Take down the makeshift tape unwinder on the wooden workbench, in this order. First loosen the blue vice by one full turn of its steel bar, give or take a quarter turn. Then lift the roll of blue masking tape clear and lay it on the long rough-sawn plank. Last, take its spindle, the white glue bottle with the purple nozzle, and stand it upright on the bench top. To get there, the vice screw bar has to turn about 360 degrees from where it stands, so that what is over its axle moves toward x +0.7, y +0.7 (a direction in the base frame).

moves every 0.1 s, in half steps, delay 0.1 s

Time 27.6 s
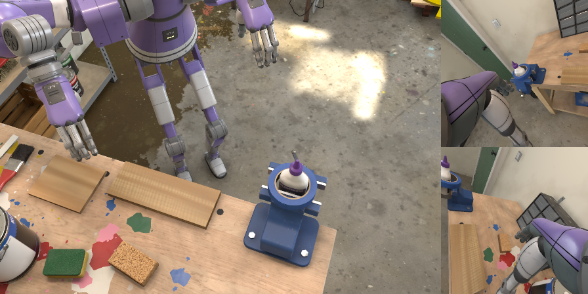C556 R413659366500600500539500408096t515488623i521606624m504606625r487607622e343627431 L508652419500600500461500592096t515512623i521394624m504394625r487393622e557625485

hold
Lt507496501i500497499m500499500
Lt537473501i501491496m500491499r500496499
Lt558443487i503475486m500478495r498487495
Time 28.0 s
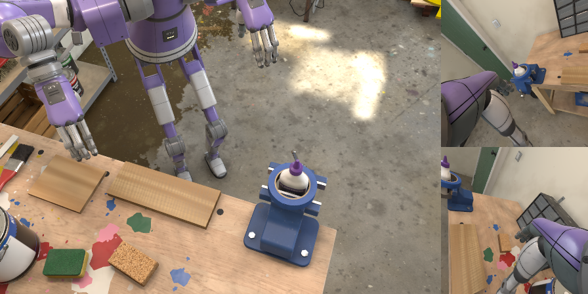C556 R413659366500600500539500408096t515488623i521606624m504606625r487607622e343627431 L508652419500600500461500592096t516511623i521394624m504394625r487393622e557625485

Lt551418467i505469479m500461483r496472485
Lt512411453i505470475m500464479r496469480
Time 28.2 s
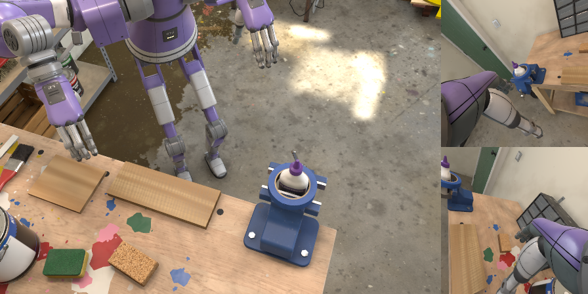C556 R413659366500600500539500408096t515488623i521606624m504606625r487607622e343627431 L508652419500600500461500592089t550489624i522386621m504384624r487388620e557625485

Lt487437463i503485485r497478484
Lt479467481i501496496m501491491r499491492
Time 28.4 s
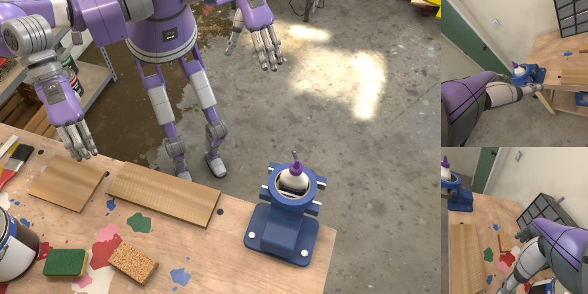C556 R413659366500600500539500408096t515488623i521606624m504606625r487607622e343627431 L508652419500600500461500592057t580432595i526363605m504356611r484367609e557625485

Lt486490496i501498498m501499499
Lt493502505i501507506m500530519r500513510
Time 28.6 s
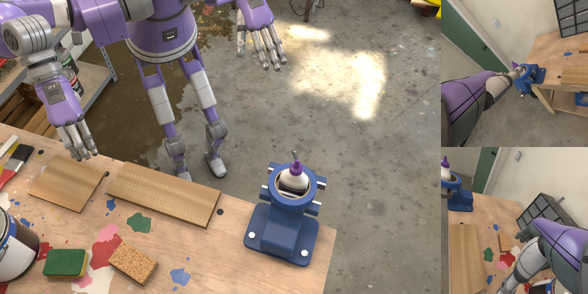C556 R413659366500600500539500408096t515488623i521606624m504606625r487607622e343627431 L508652419500600500461500592032t564402577i526360601m504349604r483358601e557625485

Lt491510512i502519515m500586516r503560520
Lt485517516i502528519m501607475r506598491
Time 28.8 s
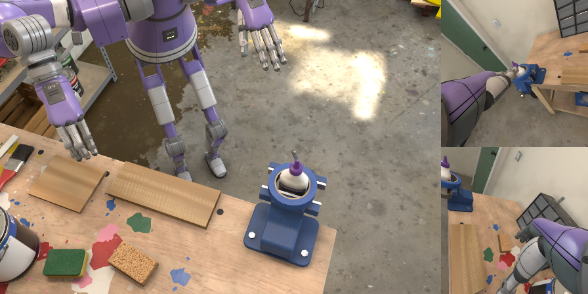C556 R413659366500600500539500408096t515488623i521606624m504606625r487607622e343627431 L508652419500600500461500592027t558399578i527360602m505354609r483360603e557625485

Lt479518513m501579445r507587450
Lt481511507i500513507r504545439
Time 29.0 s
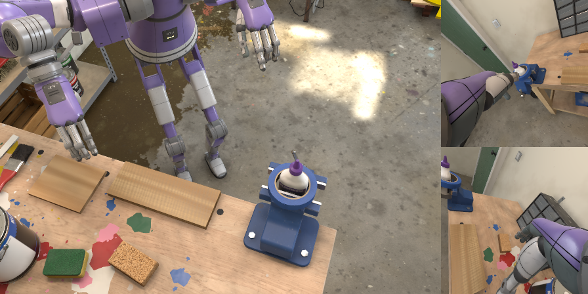C556 R413659366500600500539500408096t515488623i521606624m504606625r487607622e343627431 L508652419500600500461500592000t551408588i528377615m504430619r486417620e557625485

Lt489507502i500505502
Lt496502500m500500493
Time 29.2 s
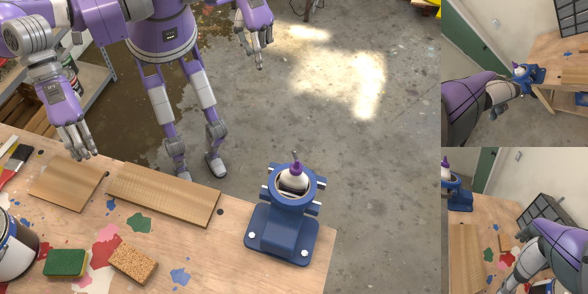C556 R413659366500600500539500408096t515488623i521606624m504606625r487607622e343627431 L508652419500600500461500592000t536418595i529388620m505461574r490463571e557625485

Lt499503501i500501500m500499495r500500497
L501506496500502503500t500502501m500499495
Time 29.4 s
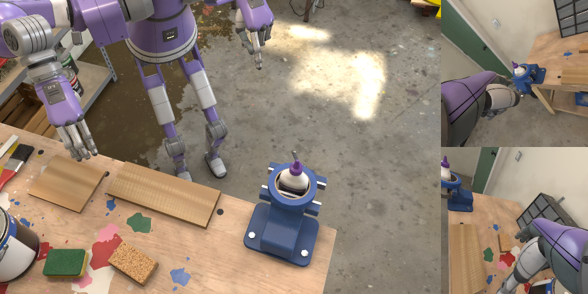C556 R413659366500600500539500408096t515488623i521606624m504606625r487607622e343627431 L508652419500600500461500592000t532420595i529390621m505461569r490462560e557625485

L503516489500504508500t500502500m500499497
L505532477497508517500
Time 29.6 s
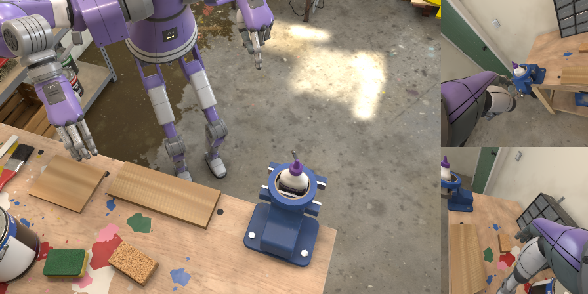C556 R413659366500600500539500408096t515488623i521606624m504606625r487607622e343627431 L508653418499600500461500592000t532421595i529390621m505460565r490462559e557625485

L507546467496512524500
L510558462495516528500
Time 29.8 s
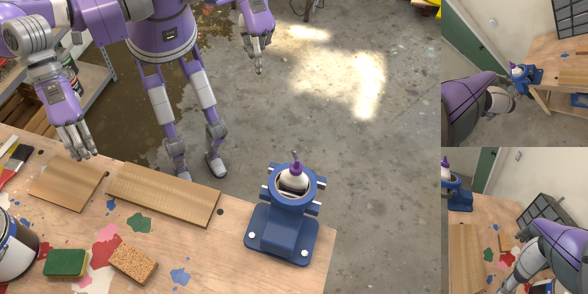C556 R413659366500600500539500408096t515488623i521606624m504606625r487607622e343627431 L508655416494600500463498593000t532422595i529390621m505460564r490463559e559629485

L511562457495516531500
L511564457490516533500
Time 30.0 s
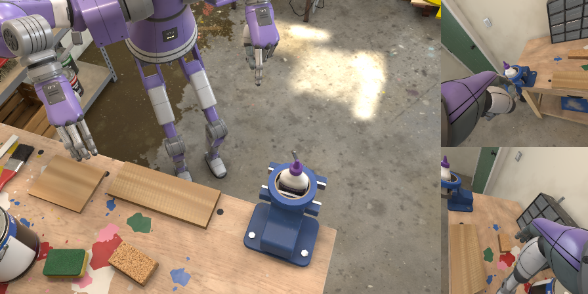C556 R413659366500600500539500408096t515488623i521606624m504606625r487607622e343627431 L509661412484599499469496595000t532422595i529390621m505460564r490463559e562635487

L511566457488514533500
L512566459482514533500e519560532
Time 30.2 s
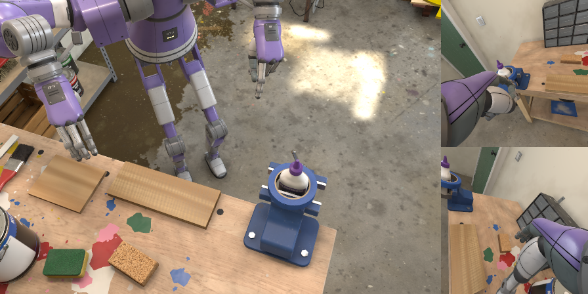C556 R413659366500600500539500408096t515488623i521606624m504606625r487607622e343627431 L509668408473596498475495597000t532422595i529390621m505460564r490463559e564642488

L514566460481512531500
L515566464476508530500
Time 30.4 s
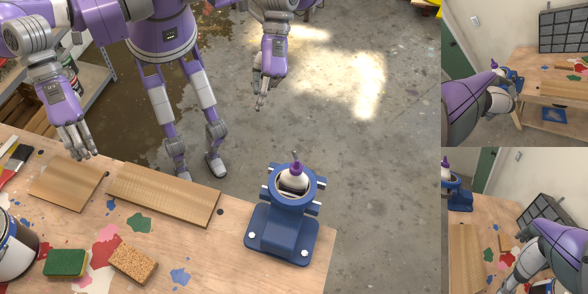C556 R413659366500600500539500408096t515488623i521606624m504606625r487607622e343627431 L510675403461592494481498598000t532422595i529390621m505460564r490463559e566648491

L517568466475506529500
L518566470472502526500
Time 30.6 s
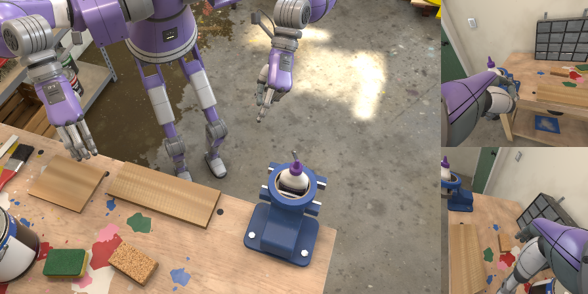C556 R413659366500600500539500408096t515488623i521606624m504606625r487607622e343627431 L511681399451587489484504599000t532422595i529390621m505460564r490463559e567654494

L522570474469498523500
L524572481466496520500
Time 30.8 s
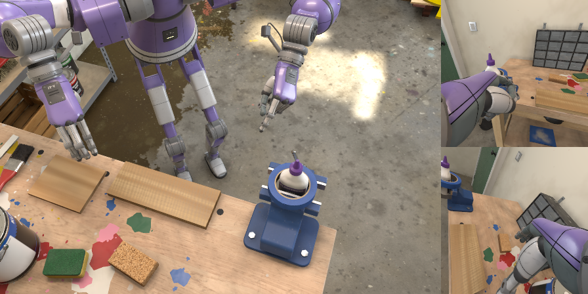C556 R413659366500600500539500408096t515488623i521606624m504606625r487607622e343627431 L513688395443580481485512598000t532422595i529390621m505460564r490463559e567660497

L528576488466492517500
L532578495468488513500
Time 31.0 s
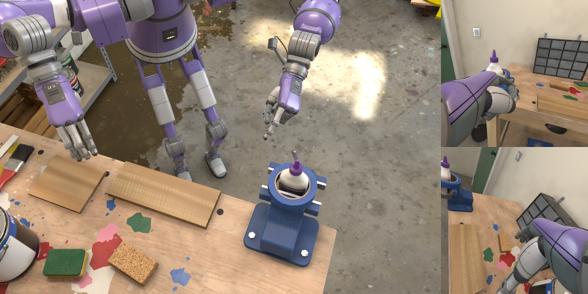C556 R413659366500600500539500408096t515488623i521606624m504606625r487607622e343627431 L515695393438573472482522596000t532422595i529390621m505460564r490463559e568666500

L533574504469486509500
L528566511472488506500
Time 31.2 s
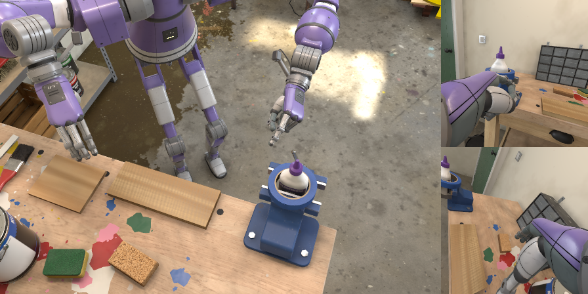C556 R413659366500600500539500408096t515488623i521606624m504606625r487607622e343627431 L518703392436566461477532592000t532422595i529390621m505460564r490463559e567671503

L527560515476488502500
L528554517479486499500
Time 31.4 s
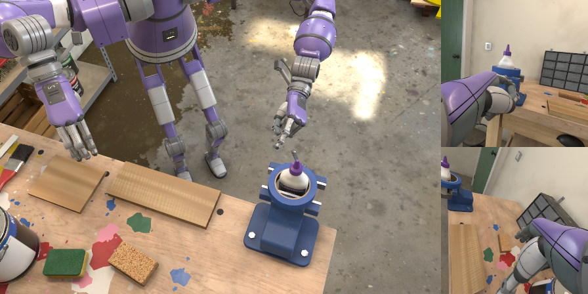C556 R413659366500600500539500408096t515488623i521606624m504606625r487607622e343627431 L521710393436560452473541587000t532422595i529390621m505460564r490463559e566678507

L528552520482486499500
L526546520484488499500
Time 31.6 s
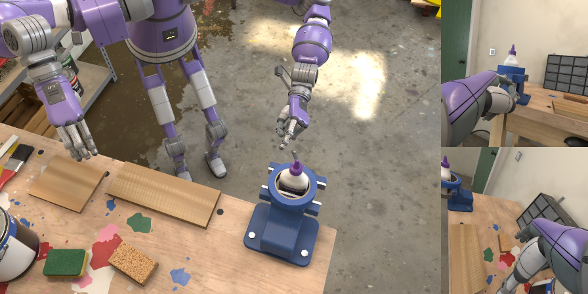C556 R413659366500600500539500408096t515488623i521606624m504606625r487607622e343627431 L524715394439556444469548582000t532422595i529390621m505460564r490463559e563687511

L517534514490490499500
L510520507494494500500e483530514
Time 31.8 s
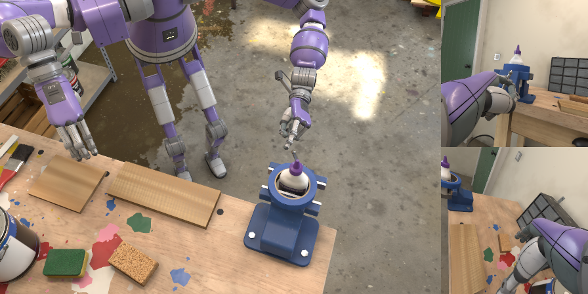C556 R413659366500600500539500408096t515488623i521606624m504606625r487607622e343627431 L527720396442553438466553578000t532422595i529390621m505460564r490463559e561692515

Le492514506
L500500500500500500500
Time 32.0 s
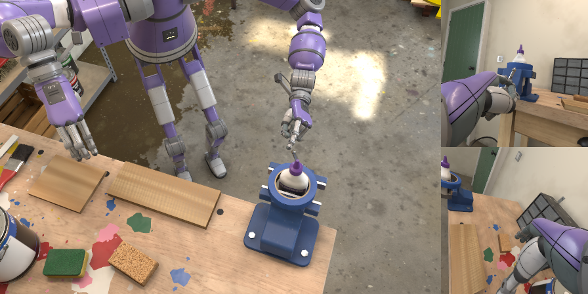C556 R413659366500600500539500408096t515488623i521606624m504606625r487607622e343627431 L528722397444552436464554576000t532422595i529390621m505460564r490463559e559695517

hold
hold
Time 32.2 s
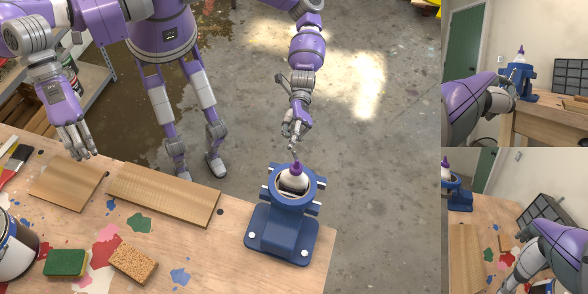C556 R413659366500600500539500408096t515488623i521606624m504606625r487607622e343627431 L528722397444552436464555576000t532422595i529390621m505460564r490463559e559696517

L493498482
L487496465
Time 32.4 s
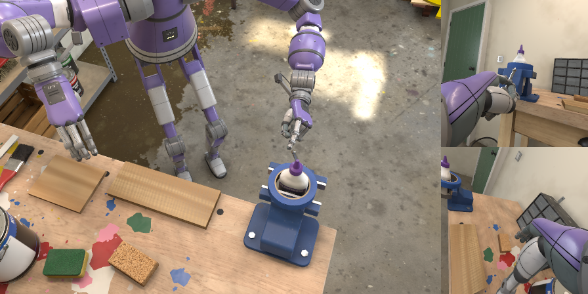C556 R413659366500600500539500408096t515488623i521606624m504606625r487607622e343627431 L528722397444552436464554576000t532422595i529390621m505460564r490463559e559696517

L481496451
L481494448
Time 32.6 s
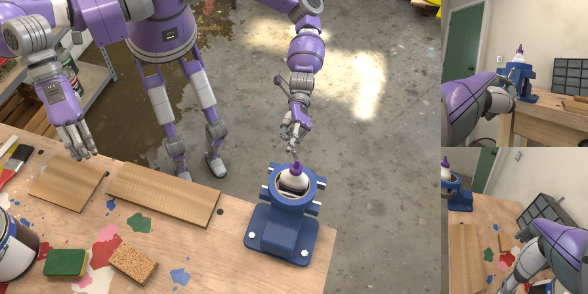C556 R413659366500600500539500408096t515488623i521606624m504606625r487607622e343627431 L527722393444552436464554576000t532422595i529390621m505460564r490463559e558697514

L487490453
L497486463
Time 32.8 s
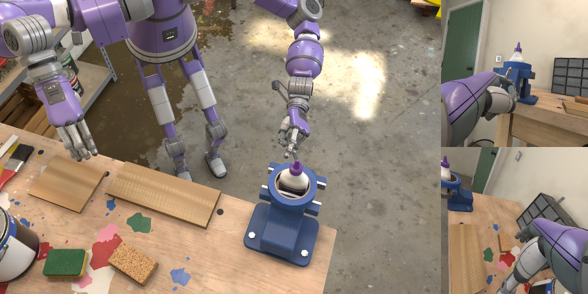C556 R413659366500600500539500408096t515488623i521606624m504606625r487607622e343627431 L525722388444552436464554576000t532422595i529390621m505460564r490463559e556700509

L510484479
L518482487
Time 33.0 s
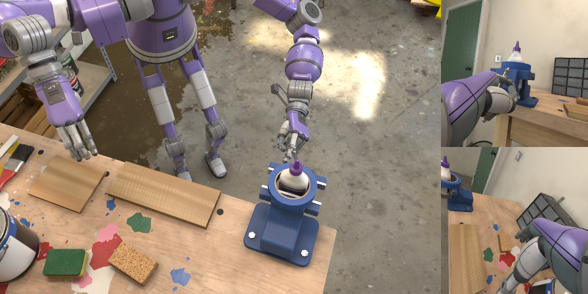C556 R413659366500600500539500408096t515488623i521606624m504606625r487607622e343627431 L524720384443552436464554576000t532422595i529390621m505460564r490463559e556700505

L527482490
L528482488
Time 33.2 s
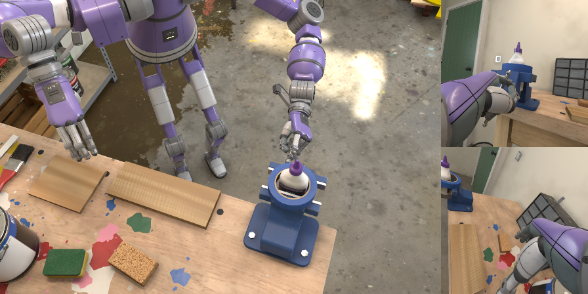C556 R413659366500600500539500408096t515488623i521606624m504606625r487607622e343627431 L526719382444552436464554576000t532422595i529392622m505460564r490463559e557698504

L532484487
L535488487i500494498
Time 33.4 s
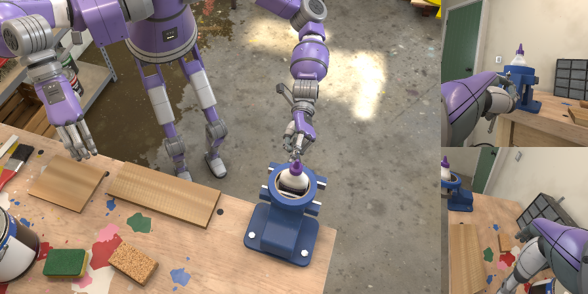C556 R413659366500600500539500408096t515488623i521606624m504606625r487607622e343627431 L528717381444552436464554576000t532422595i529394623m505460564r490463559e559694502

L542496485i500494498
L551502483i499494498
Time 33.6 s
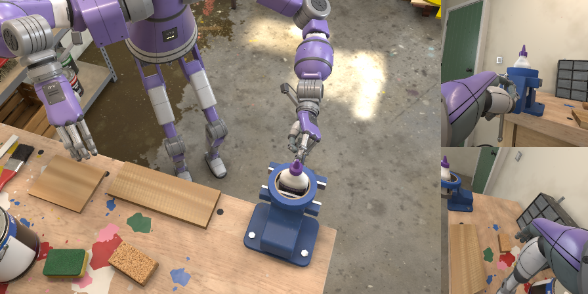C556 R413659366500600500539500408096t515488623i521606624m504606625r487607622e343627431 L531716380444552436464555576000t532422595i529393623m505460564r490463559e561690500

L556514480i499494498
L556526480i498495498
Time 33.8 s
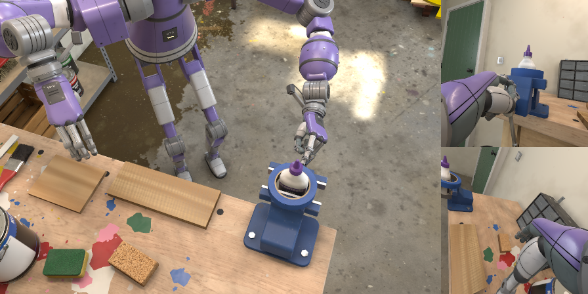C556 R413659366500600500539500408096t515488623i521606624m504606625r487607622e343627431 L536716378444552436464555576000t532422595i530392622m505460564r490463559e562685497

L549542484i497495498
L541552487i497496498
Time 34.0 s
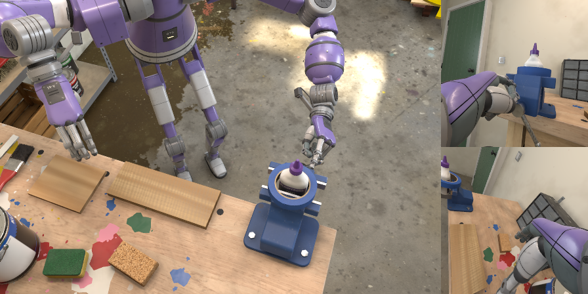C556 R413659366500600500539500408096t515488623i521606624m504606625r487607622e343627431 L541718376444552436465555576000t532422595i531389621m505460564r490463559e563683494

L527560493i496498499
L514566497
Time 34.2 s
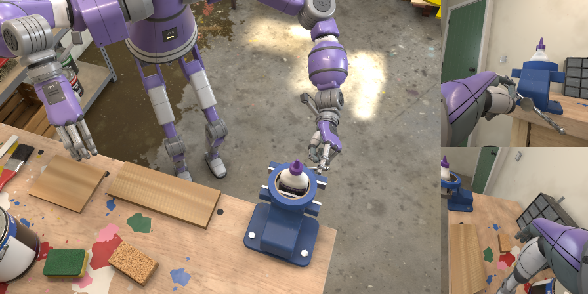C556 R413659366500600500539500408096t515488623i521606624m504606625r487607622e343627431 L545723375444552436465555575000t532422595i531386620m505460564r490463559e561683490

L500570503
L486566509i496504502
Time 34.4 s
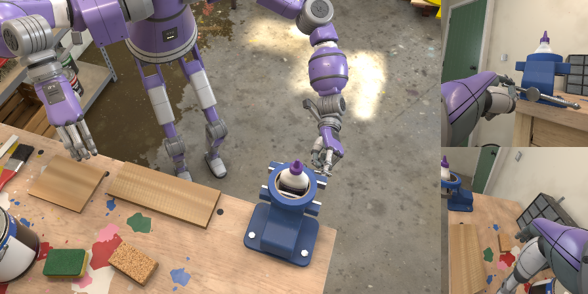C556 R413659366500600500539500408096t515488623i521606624m504606625r487607622e343627431 L547729374444552436464555575000t532422595i530384618m505460564r490463559e559686488

L472560514i496506503
L462552519i497508503
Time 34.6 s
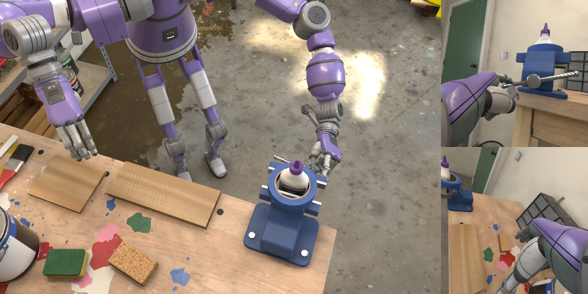C556 R413659366500600500539500408096t515488623i521606624m504606625r487607622e343627431 L546735375444552435464555575000t532422595i529383618m505460564r490463559e557690487

L449542523i498509504
L441528526i499510504
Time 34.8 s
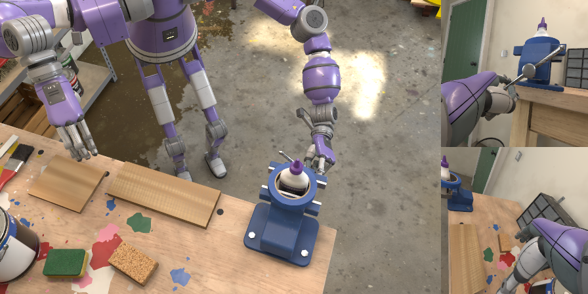C556 R413659366500600500539500408096t515488623i521606624m504606625r487607622e343627431 L543740376444552435464555575000t532422595i527383618m505460564r490463559e556693488

L438512529i500509504e499518533
L437496527i502507503e500516537
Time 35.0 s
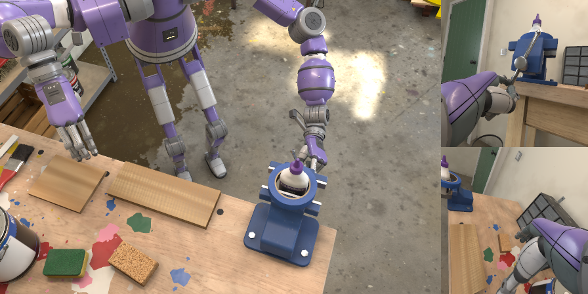C556 R413659366500600500539500408096t515488623i521606624m504606625r487607622e343627431 L537743378444552436463554576000t532422595i525386619m505460564r490463559e555696490

L441478526i504508503
L445466525
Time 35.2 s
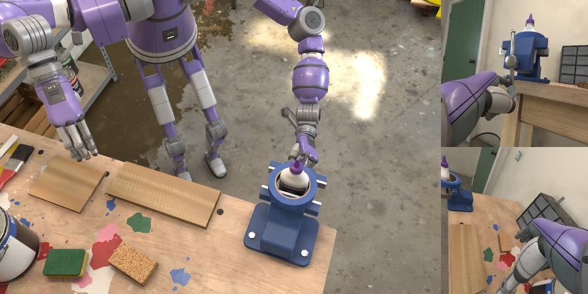C556 R413659366500600500539500408096t515488623i521606624m504606625r487607622e343627431 L532743381444552436463554576000t532422595i524389621m505460564r490463559e555697494

L454452519i505506502
L463442514i506503501
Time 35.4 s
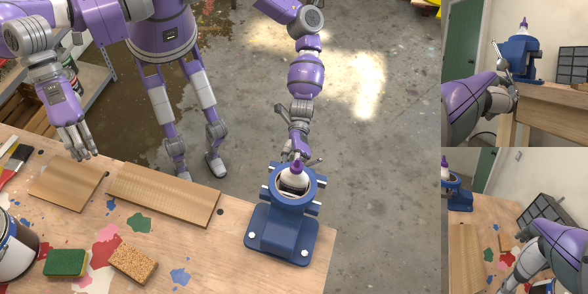C556 R413659366500600500539500408096t515488623i521606624m504606625r487607622e343627431 L526741383444552436463553576000t532422595i524392622m505460564r490463559e555699498

L476434510i504501500
L487430504i505500500
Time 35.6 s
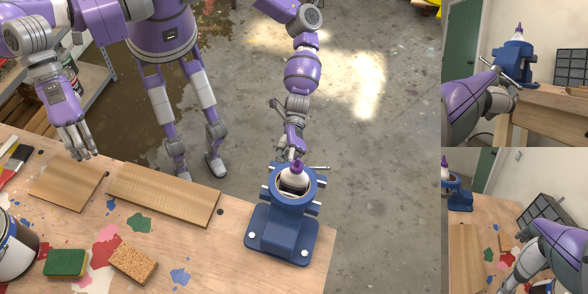C556 R413659366500600500539500408096t515488623i521606624m504606625r487607622e343627431 L523736385444553436463553576000t532422595i525396623m505460564r490463559e555701502

L503428497i505499500
L514432491i506495498
